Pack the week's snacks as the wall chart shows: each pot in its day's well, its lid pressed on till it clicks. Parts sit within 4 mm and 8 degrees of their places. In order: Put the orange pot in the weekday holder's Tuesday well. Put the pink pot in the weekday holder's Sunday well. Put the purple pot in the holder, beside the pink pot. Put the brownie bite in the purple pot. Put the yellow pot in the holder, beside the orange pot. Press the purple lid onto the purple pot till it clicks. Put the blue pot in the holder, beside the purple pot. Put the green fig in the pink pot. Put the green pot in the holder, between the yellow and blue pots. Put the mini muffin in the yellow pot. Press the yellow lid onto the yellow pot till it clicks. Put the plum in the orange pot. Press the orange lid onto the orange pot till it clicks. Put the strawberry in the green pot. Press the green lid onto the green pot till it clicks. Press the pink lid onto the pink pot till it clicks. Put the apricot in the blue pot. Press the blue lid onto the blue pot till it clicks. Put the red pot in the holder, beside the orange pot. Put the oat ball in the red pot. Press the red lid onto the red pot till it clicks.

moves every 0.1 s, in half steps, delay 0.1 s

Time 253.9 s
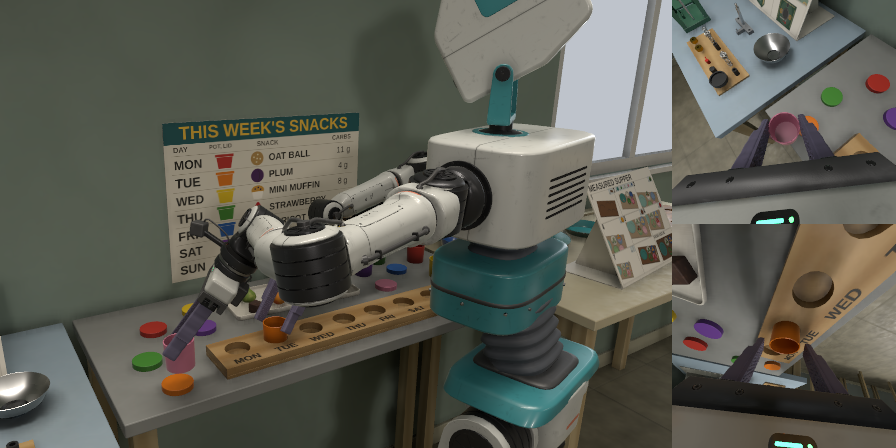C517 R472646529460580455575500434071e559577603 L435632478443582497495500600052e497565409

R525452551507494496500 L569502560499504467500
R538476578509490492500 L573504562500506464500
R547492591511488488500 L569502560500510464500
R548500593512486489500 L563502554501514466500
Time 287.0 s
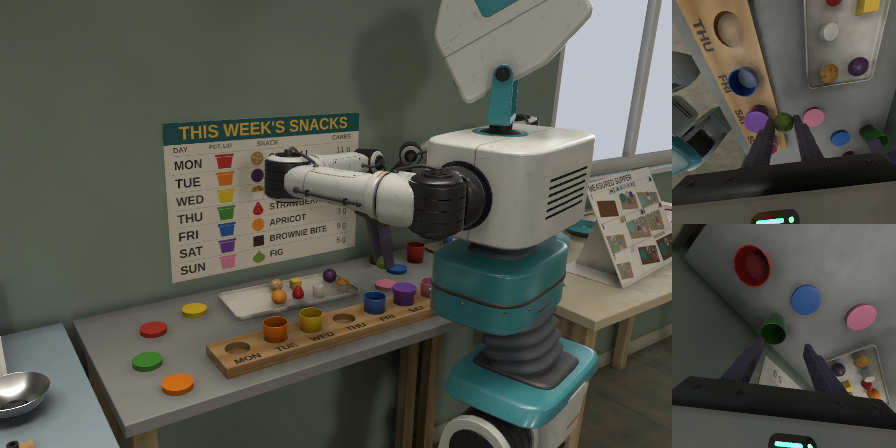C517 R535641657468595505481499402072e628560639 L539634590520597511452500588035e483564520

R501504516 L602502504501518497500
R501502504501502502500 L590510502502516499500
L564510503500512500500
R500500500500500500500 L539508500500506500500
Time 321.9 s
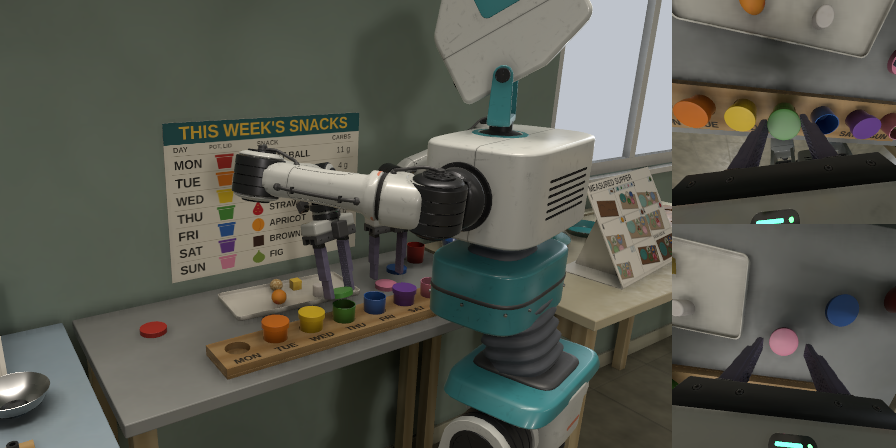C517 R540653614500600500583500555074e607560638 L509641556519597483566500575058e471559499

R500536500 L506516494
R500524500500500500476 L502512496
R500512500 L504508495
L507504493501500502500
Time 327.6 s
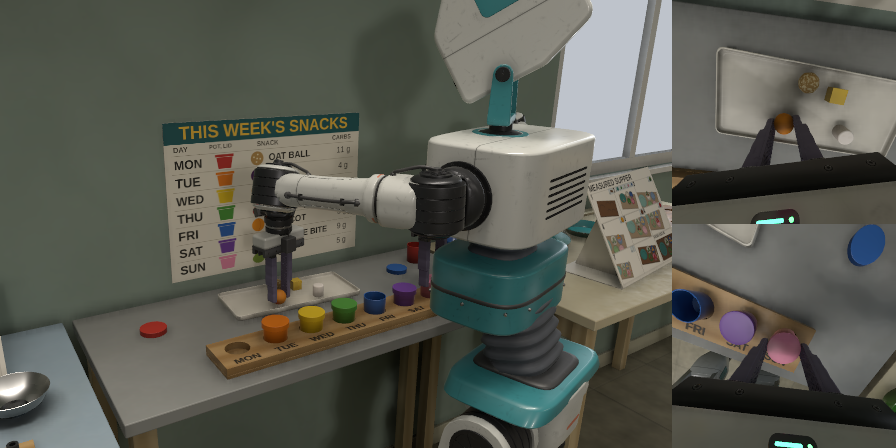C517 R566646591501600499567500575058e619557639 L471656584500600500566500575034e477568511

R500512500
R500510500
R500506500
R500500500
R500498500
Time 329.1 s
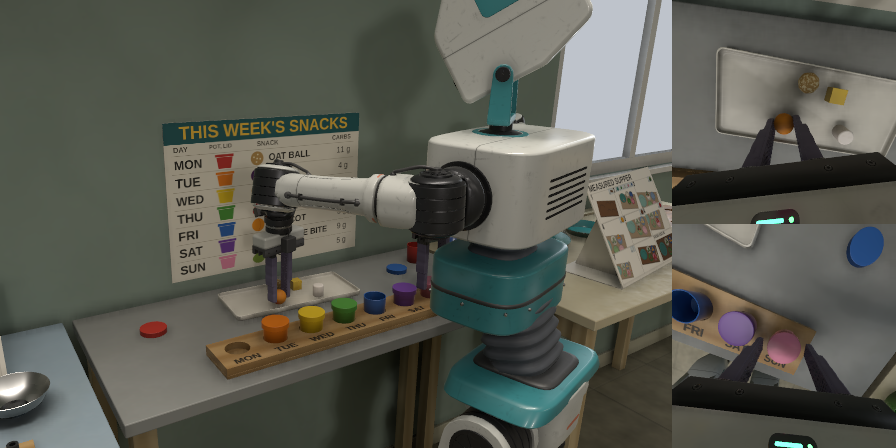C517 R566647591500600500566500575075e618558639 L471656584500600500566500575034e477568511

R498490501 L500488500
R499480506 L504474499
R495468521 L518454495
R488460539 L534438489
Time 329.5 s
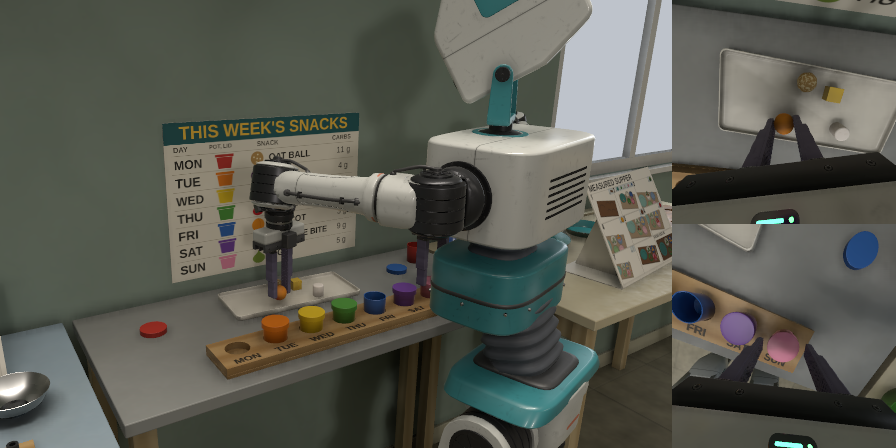C517 R565644592500600500566500575075e619556639 L472652583499600500566500575034e476566511

R483474564e536482500 L557438484
R478494582e528492498 L578448476
R475508589 L589464471
R475516589 L595476470
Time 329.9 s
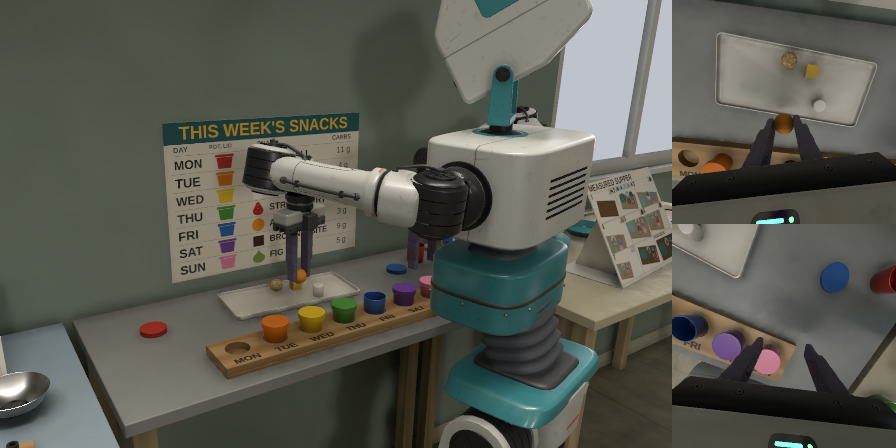C517 R561640607500600500566500575075e626553639 L486640579499600501566500575034e474558507

R474520587501500502500 L598482470
R474522587 L598484470
R477524588 L600490469
R476526586 L598494470e515482522
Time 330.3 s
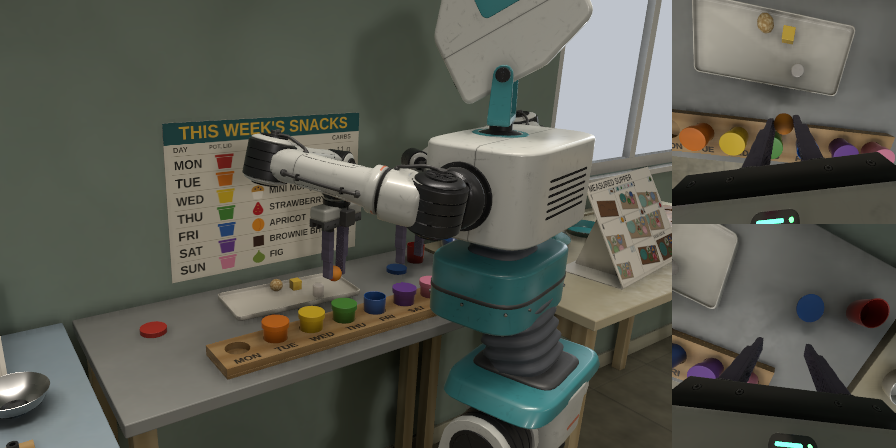C517 R555644626500600499566501575075e627556639 L507636573499600501566500575034e475554506

R478524578 L589500471
R483520564 L579504474
R487514545 L557506481
R491508526 L535506491
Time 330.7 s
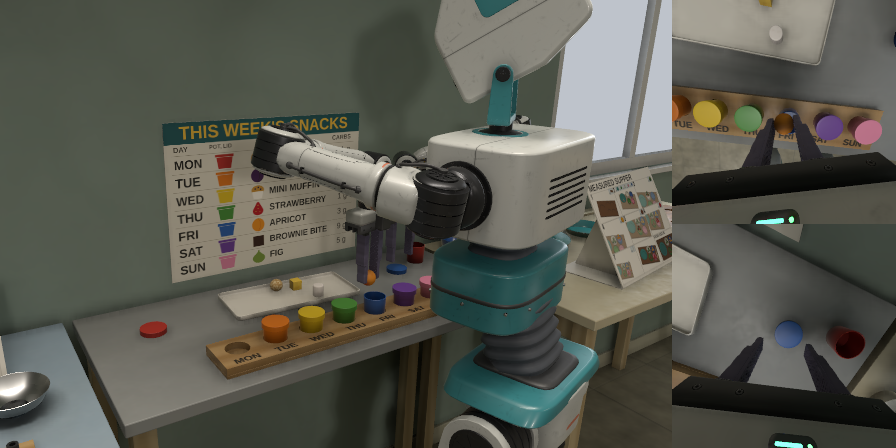C517 R551649642500600499566501575075e623559639 L526636567499600500566500575034e478551512

R496504512 L517504496
L504500499499500498500
hold
hold
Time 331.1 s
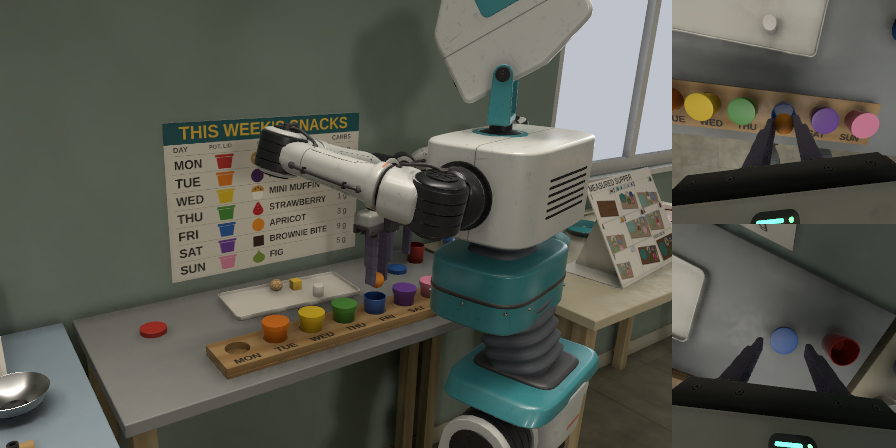C517 R550650644500600500566500575075e622560639 L529636567500600500566500575034e479551514

R500510500 L497508499
R500520500 L497518499
R500534500e486506500 L498530501
R500542500 L498536501
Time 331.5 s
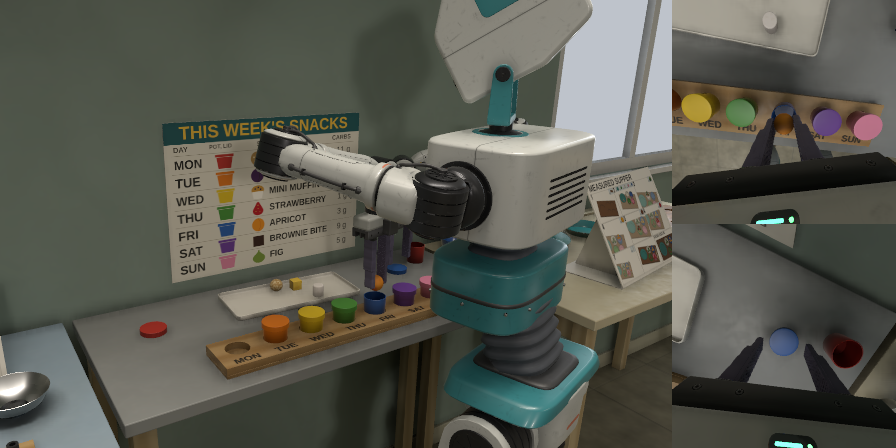C517 R550653644500600500566500575075e621561639 L529639567500600500566500575034e479553514

R500534500 L498530501
R500524500 L501520502
R500512500
L499502498
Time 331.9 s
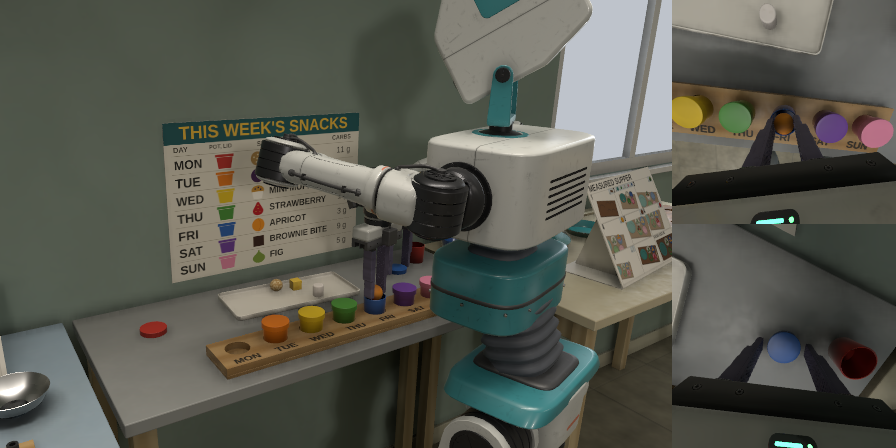C517 R550660644500600500566500575075e619563639 L529645567500600500566500575034e479556515

hold
R500500500500500500476 L500500500500500500515
hold
hold
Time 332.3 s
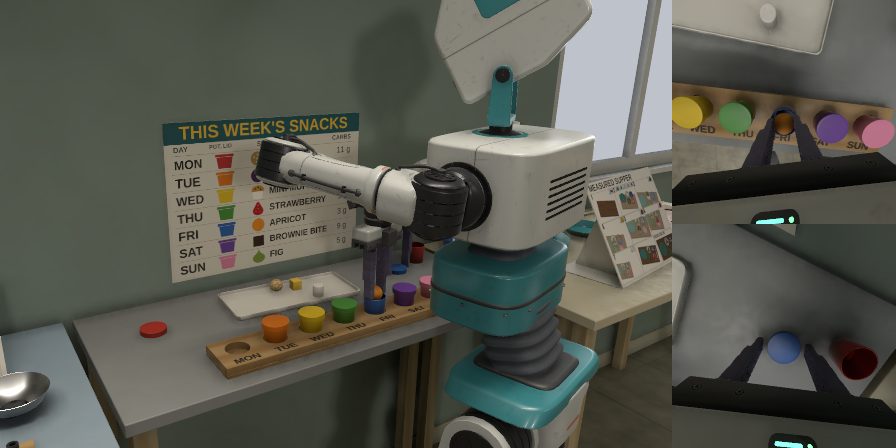C517 R550660644500600500566500575075e619563639 L529645567500600500566500575034e479556514

hold
hold
hold
R499492498 L498496497
R499480498500500500490 L494488494
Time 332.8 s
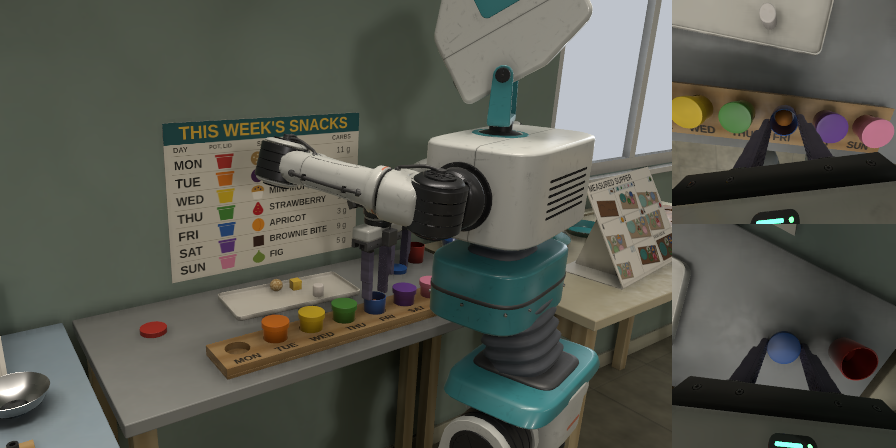C517 R550660644500600500566500575058e619563639 L529645567500600500566500575049e479556515

R495460489 L483478485500500500524
R491438472499500498500 L467472469
R484432448497500495500 L453472452
R473444424494500492500 L441474441
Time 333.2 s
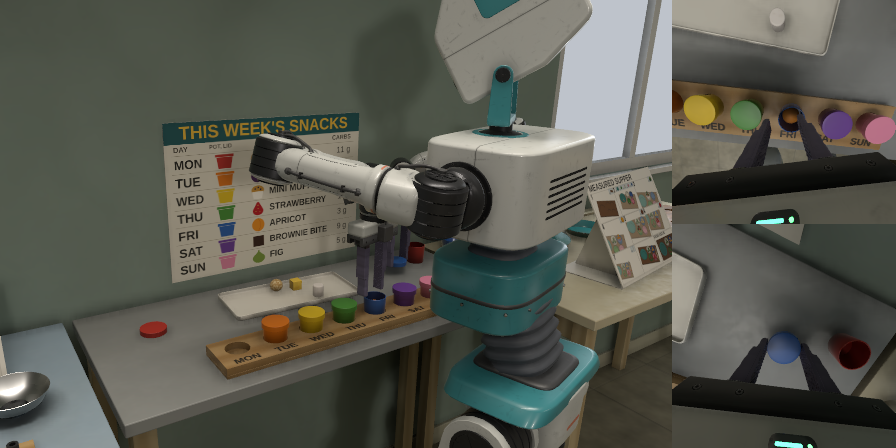C517 R549651641500600500566500575058e620560639 L525641563500600500566500575056e476554509

R466460407492500491500 L435478435e466478410
R465474401492500491500 L434480434
R465482398493498493500 L434480434
R466486395493498493500e431488484 L433482432
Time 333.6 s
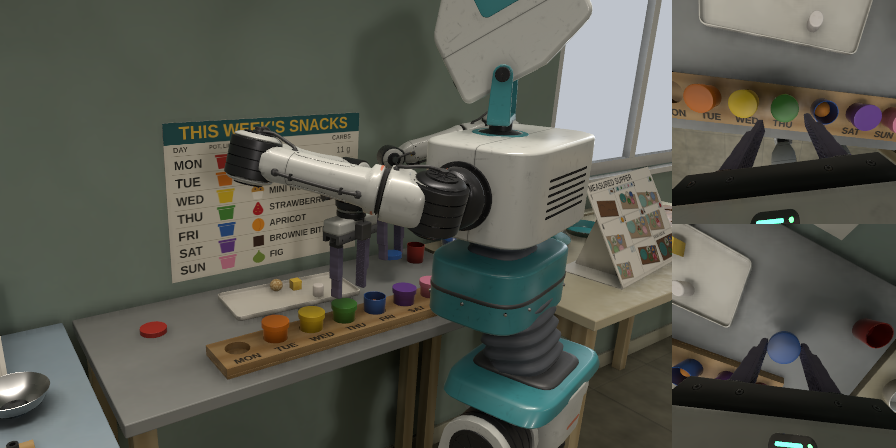C517 R542641622506600495567500575058e610555638 L511635549500600501566499575073e469550489

R464486396490500492500 L433484432
R462486398490502492500 L434484434
R464490396492500491500 L432488435
R464494396493500493500 L431492433e512504403
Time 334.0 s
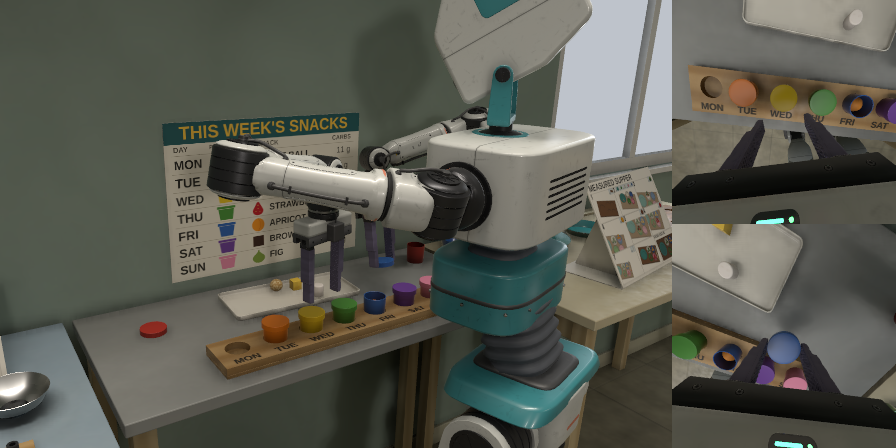C517 R535638599512599490566500575058e594554633 L497631534500600501566499575073e467550466

R465498401491500494500 L436498437
R467502409492500496500 L443504444
R474506426495500496500 L455506455
R482506452496500498500 L471506471
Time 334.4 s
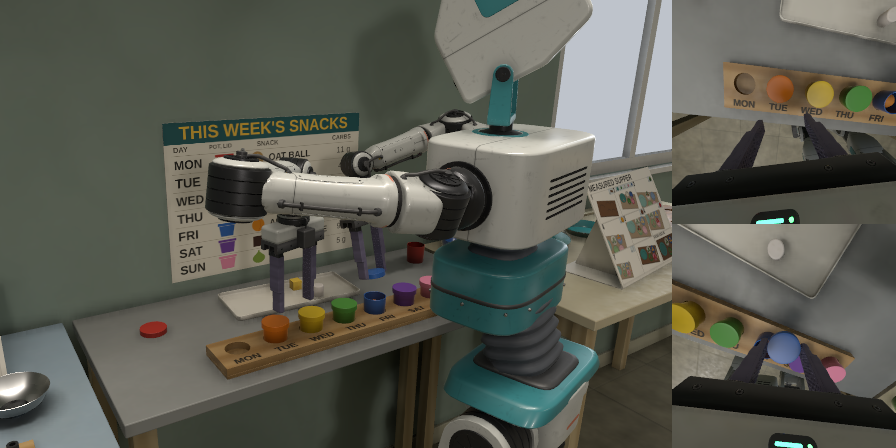C517 R528638577518597485566500575058e578556625 L483631520500600500566499575073e471553446

R490506475 L486504486
hold
R501500497
hold
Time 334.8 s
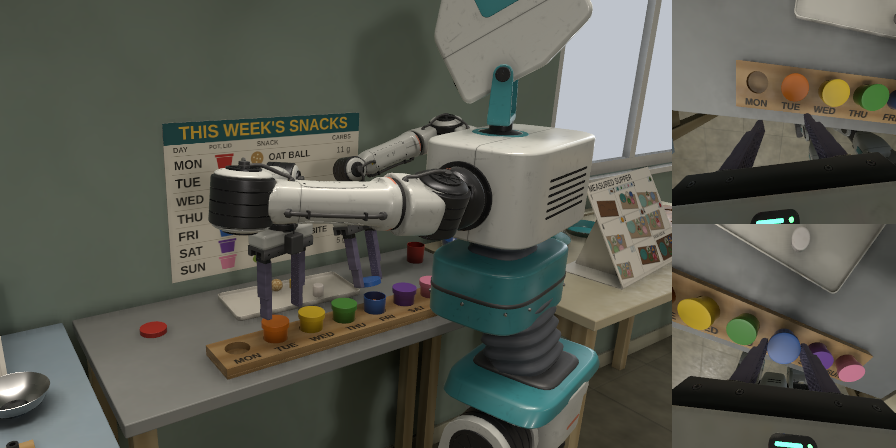C517 R525639570519597483566500575058e574557621 L479632515500600500566500575073e472555441

hold
R507508496e500498500
R512514489e500498500
R511518488 L500500500
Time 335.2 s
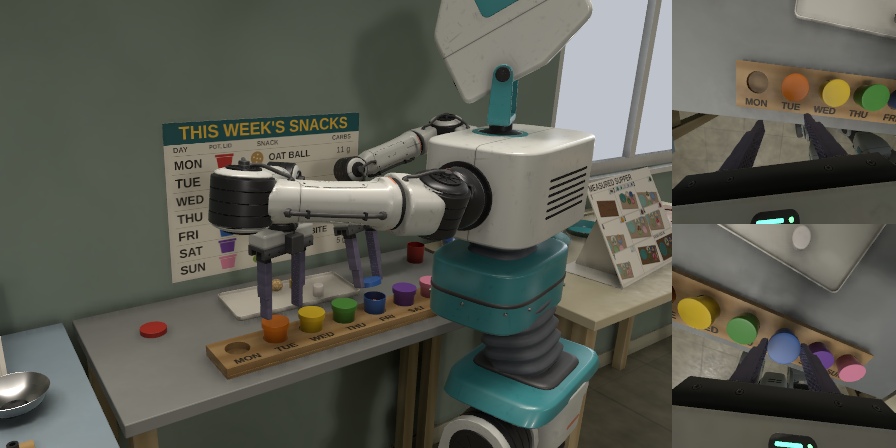C517 R526639569519597483566500575058e574557621 L479632516500600500566500575073e472554441

R510518491
R506516494
R503512498
R505508497
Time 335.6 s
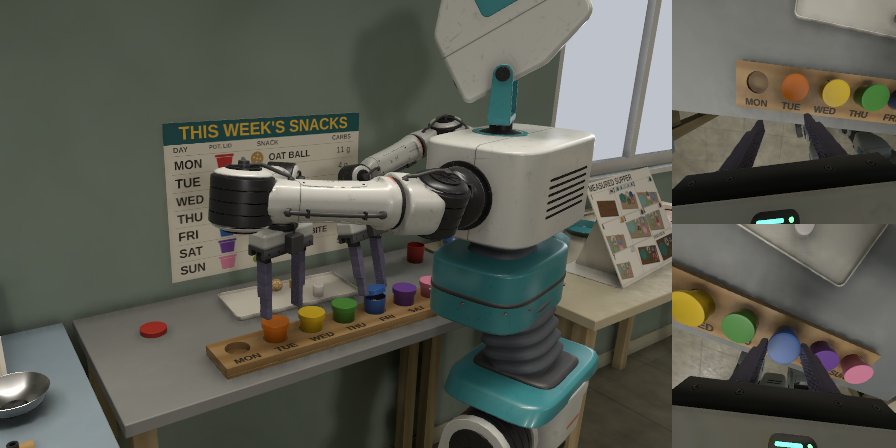C517 R528643567519597483566500575058e574558622 L479632516500600500566500575073e472554441

R508504494503500501500
R507504496508500509500
R501504497518500519500
R500506500523500523500
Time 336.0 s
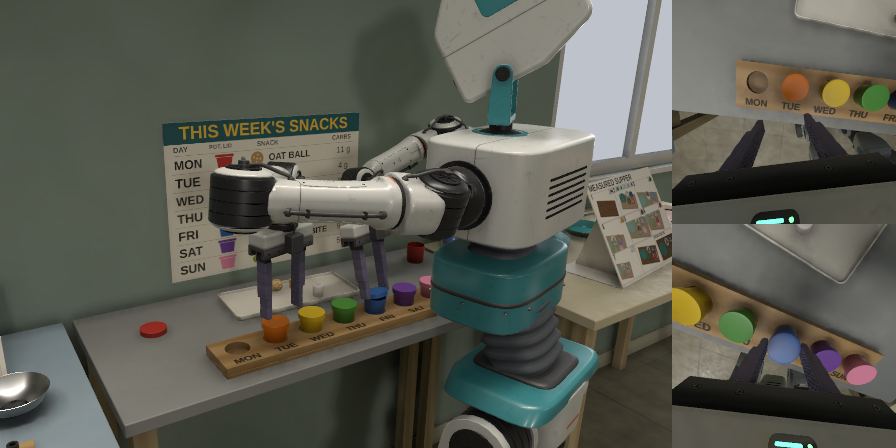C517 R529645566516598486566500575058e574558622 L479632516500600500566500575073e472554441

R500510500520500523500
R500514500512500514500
R498514501503500505500
R498512501
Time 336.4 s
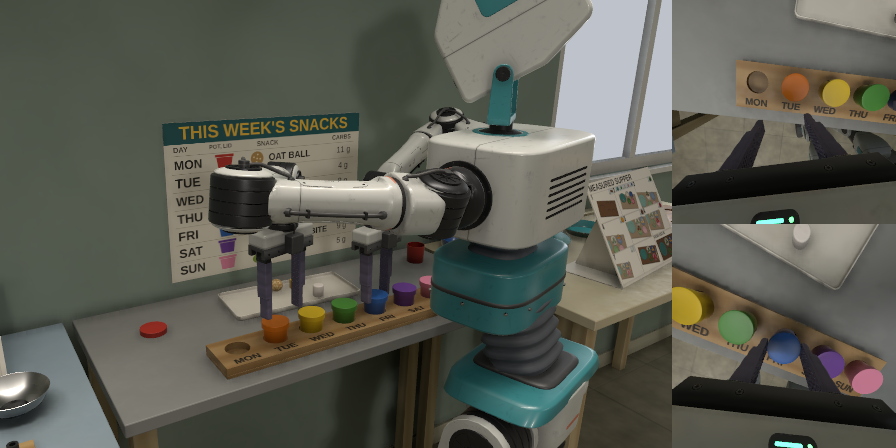C517 R529647566501600500566500575058e574553621 L479632515500600500566500575073e472554441

R498512501500500500500
R498508501
R498500501
R498498501
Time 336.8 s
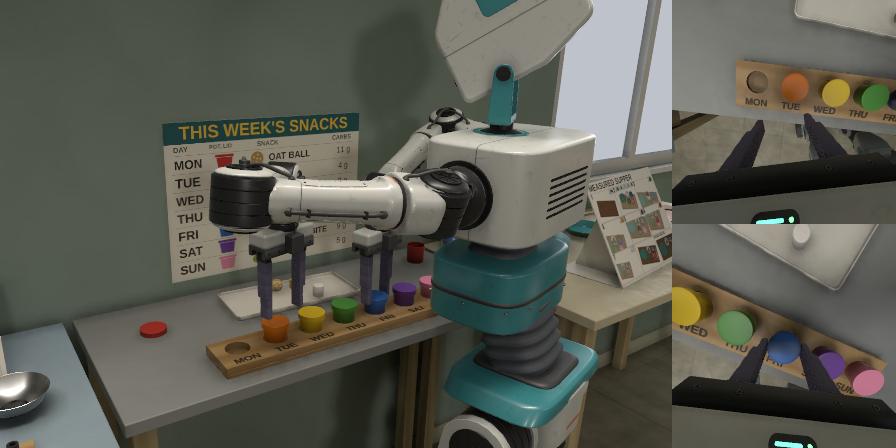C517 R529647566500600500566500575058e573553621 L479632515500600500566500575073e472554441

hold
hold
R500500500500500500517
R500500500
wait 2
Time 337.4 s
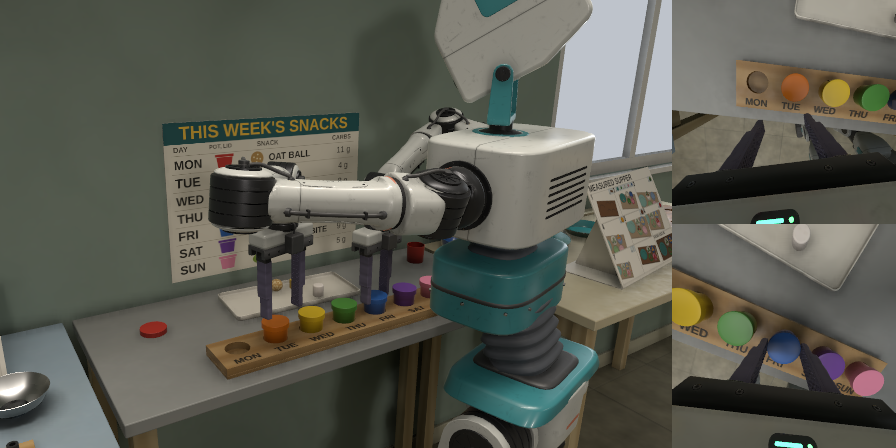C517 R529647566500600500566500575058e574553621 L479632516500600500566500575073e472554441

hold
hold
R501492502
R502480503
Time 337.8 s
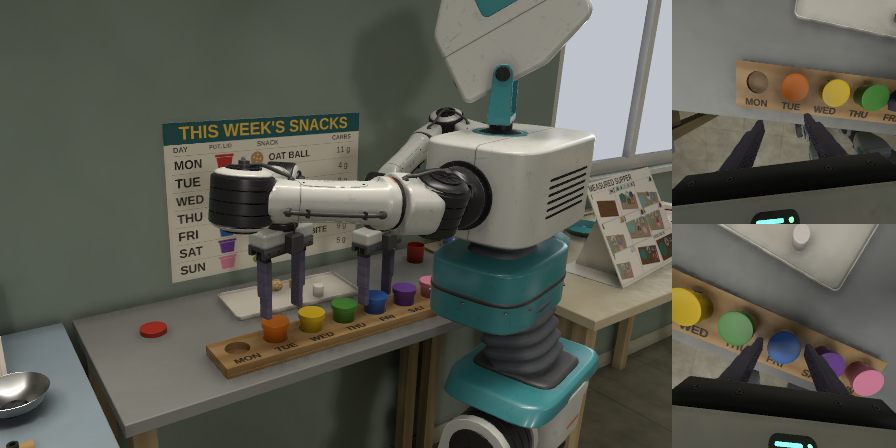C517 R529647566500600500566500575075e574553621 L479632516500600500566500575073e472554441

R513470515
R532462536e548466528
R547460560
R559470574
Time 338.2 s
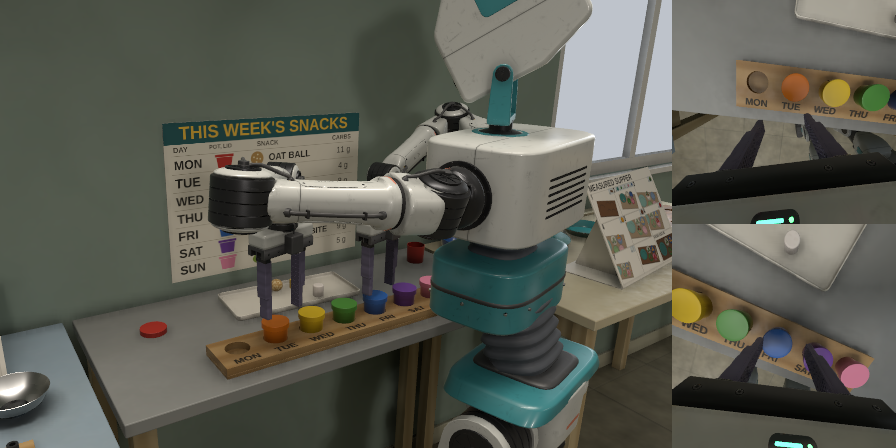C517 R532641571500600500566500575075e579549624 L479632515500600500566500575073e472554441

R565478579
R567480582
R567478582
R566478581e609494518
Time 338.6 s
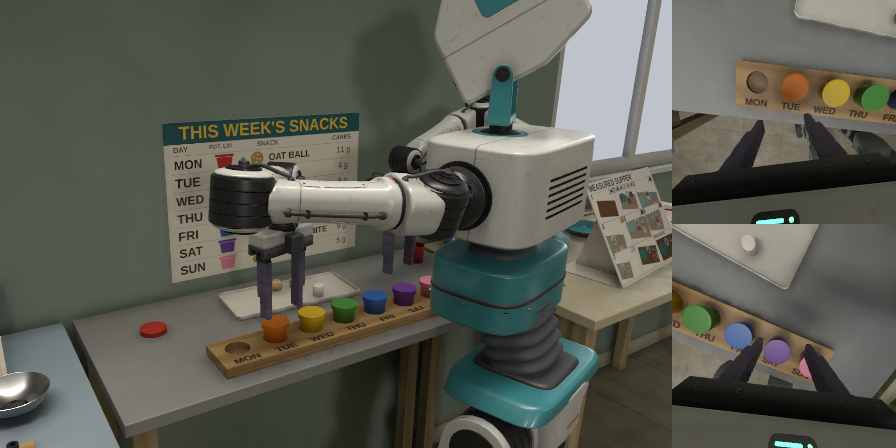C517 R546635588499600500566501575075e602546634 L479632516500600500566500575073e472555441

R567480582
R567484582
R565492579
R560502575
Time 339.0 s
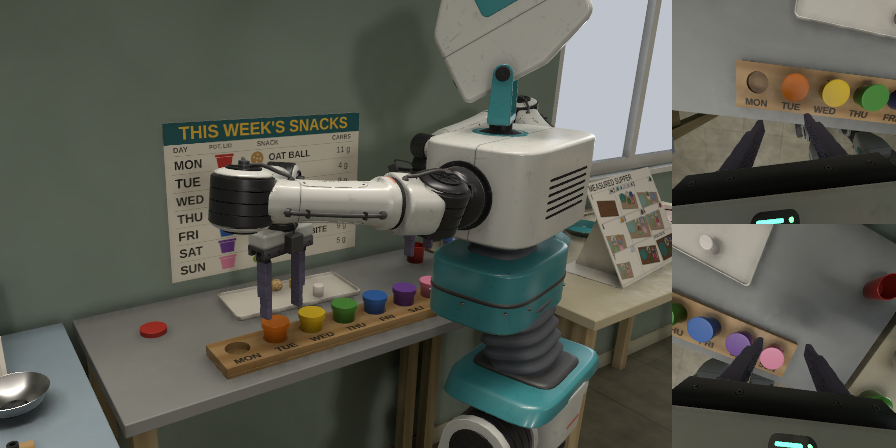C517 R560630606499600499566501575075e627547638 L479632515500600500566500575073e472554441

R549508561
R532510541
R516508520
R506502508
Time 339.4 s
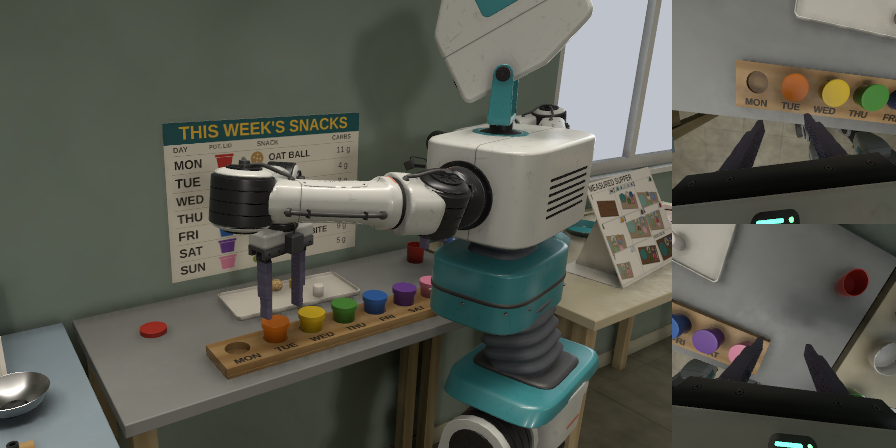C517 R571631619500600499566501575075e643552636 L479632516500600500566500575073e472554441

hold
hold
hold
B499500496
